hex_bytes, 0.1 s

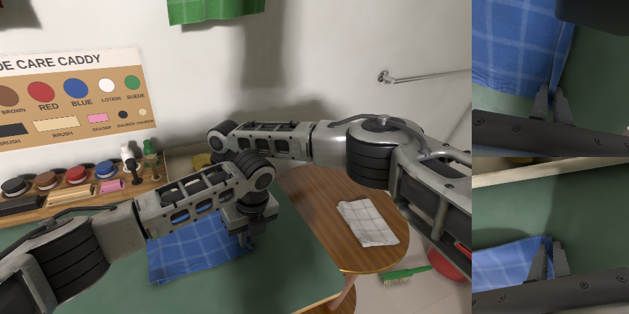R -29 470 418, -3 100 -1, 91 3 42, 11. L 25 469 304, -3 100 -1, 91 3 42, 10. Base. Head -10 37. Camera 1264, 0 60 80, 100 0 0

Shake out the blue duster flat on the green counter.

8077F47CF7FE8007F1EBD7FF7F47CF7F77FE7F2ED9800800800800800
